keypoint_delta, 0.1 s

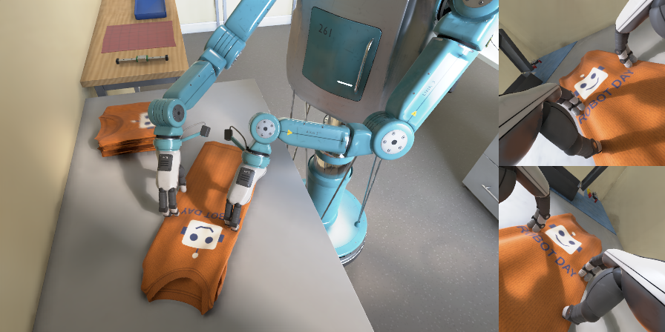R -179 634 497, 7 100 -1, -16 0 -99, 62, tips 15 8 124, 21 85 125, 4 85 125. L -27 632 458, -6 100 2, 33 0 95, 62, tips 15 -8 125, 21 -85 125, 4 -85 126. Base. Camera 652, 0 72 70, 100 0 0

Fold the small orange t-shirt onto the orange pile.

R501505500501500504499500496t500500500i500500500m500500500 L500504501501500504499500496t500500500i500500500m500500500 B500500500
